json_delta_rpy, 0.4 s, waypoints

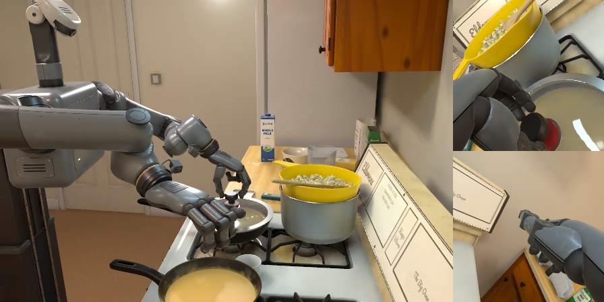R 504 -468 1164, 32 -26 -91, 71 -58 41, 0, tips 66 95 79, 27 81 104, 6 85 110, -16 79 105. L 525 43 1057, 1 0 -100, -100 -6 -1, 40, tips 17 -19 124, 26 -76 124, 6 -74 125, -13 -40 66. Base. Camera 568 -1065 1507, -5 96 -28, 100 4 -3

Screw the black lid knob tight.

{"right": {"position": {"x": 0.0, "y": -0.1, "z": -0.1}, "thumb": {"thumb_x": -0.1, "thumb_y": 0.0, "thumb_z": -0.1}, "index": {"index_x": 0.2, "index_y": 0.1, "index_z": 0.0}, "middle": {"middle_x": 0.0, "middle_y": 0.2, "middle_z": 0.0}, "ring": {"ring_x": -0.4, "ring_y": 0.1, "ring_z": 0.1}}, "left": {"position": {"x": 0.5, "y": 0.5, "z": -0.3}, "rotation": {"roll": 0.3, "pitch": 0.4, "yaw": -15.5}, "grip": 0.36, "thumb": {"thumb_x": 0.0, "thumb_y": 0.1, "thumb_z": 0.1}, "index": {"index_x": -0.2, "index_y": 6.5, "index_z": 0.0}, "middle": {"middle_x": 0.0, "middle_y": 5.0, "middle_z": 0.0}, "ring": {"ring_x": -0.2, "ring_y": 0.4, "ring_z": -0.2}}}
